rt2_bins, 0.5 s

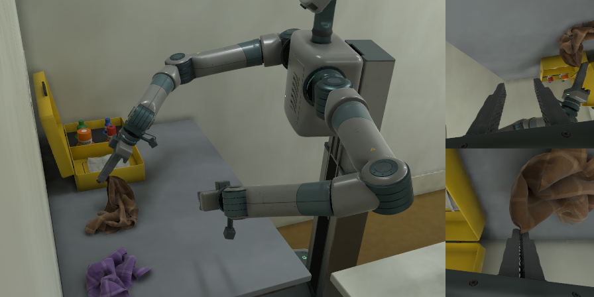R 774 61 120, 54 2 -84, -3 100 1, 3. L 436 339 228, 16 -85 -50, 98 18 0, 50. Base. Camera 572 1495 1045, -12 -86 -49, -99 12 4

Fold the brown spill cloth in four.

0 89 132 195 131 111 162 248 128 128 128 128 128 128 156 128 128 128
